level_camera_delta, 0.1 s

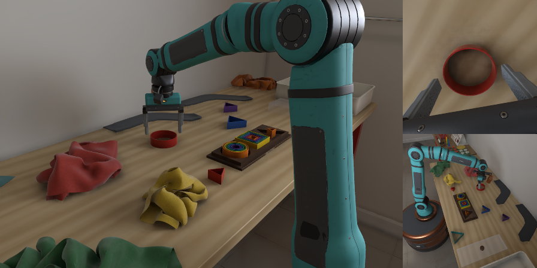R -115 413 1001, 0 100 0, -98 0 -19, 99. Camera 462, 1 39 92, 100 -3 0

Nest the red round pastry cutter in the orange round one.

R500516499500500500499
